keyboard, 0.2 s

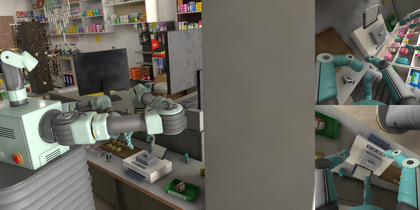R -102 534 1114, 0 100 -1, -69 1 72, 94, tips 0 -55 146, 48 27 146, -48 27 146. L -214 569 1285, 49 70 -51, 49 -71 -51, 10, tips 0 0 146, 16 -9 108, -17 -10 108. Base. Camera 699, -2 30 95, 100 7 0

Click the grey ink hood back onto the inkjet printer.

esc
